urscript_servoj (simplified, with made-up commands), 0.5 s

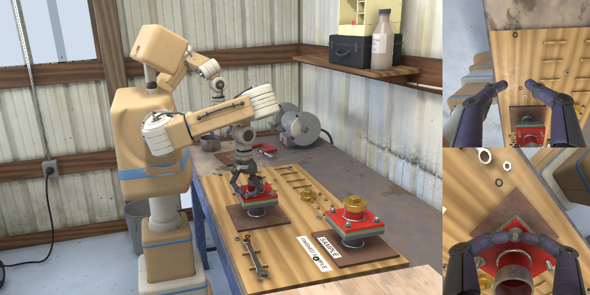R joints 106 8 -110 115 -67 6 61, 301 -104 128, 0 0 -100, -71 71 1, 17, tips 0 -18 130, 0 15 130. L joints 135 46 -120 132 -73 25 -8, 300 296 242, 0 0 -100, 100 0 0, 27, tips 0 22 146, 0 -21 147. Torso joints 584. Base. Camera -5 -1338 740, 17 93 -32, 98 -20 -7
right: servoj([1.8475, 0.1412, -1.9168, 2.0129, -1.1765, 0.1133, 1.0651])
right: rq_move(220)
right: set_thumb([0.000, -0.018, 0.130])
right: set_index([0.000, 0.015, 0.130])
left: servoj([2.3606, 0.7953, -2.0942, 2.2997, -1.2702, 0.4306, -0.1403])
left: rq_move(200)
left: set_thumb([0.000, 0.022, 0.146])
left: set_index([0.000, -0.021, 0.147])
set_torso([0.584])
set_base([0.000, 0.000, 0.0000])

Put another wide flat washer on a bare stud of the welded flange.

right: servoj([1.8267, 0.1311, -1.9313, 2.0032, -1.1736, 0.0857, 1.0709])
right: rq_move(250)
right: set_thumb([0.000, -0.014, 0.128])
right: set_index([0.000, 0.009, 0.127])
left: rq_move(201)
left: set_index([0.000, -0.022, 0.146])
set_base([0.000, 0.000, -0.0003])
